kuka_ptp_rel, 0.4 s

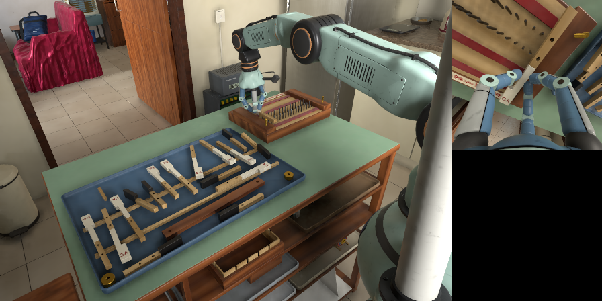R joints 8 70 32 -4 77 -97, 669 -120 895, -9 -7 -99, 0 100 -7, 12, tips 0 -18 148, 8 9 144, -8 9 144. Torso joints 305. Base. Camera -159 560 1415, 70 -46 -55, -57 -82 -5

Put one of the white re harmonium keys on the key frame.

PTP_REL {A1 -4.09, A2 -9.69, A3 14.66, A4 0.06, A5 -5.45, A6 4.18}
GRIP(34.0)
SET_thumb({thumb_x 0.0, thumb_y -5.4, thumb_z -1.2})
SET_index({index_x 10.6, index_y 1.7, index_z 2.3})
SET_middle({middle_x -9.9, middle_y 3.7, middle_z 1.4})
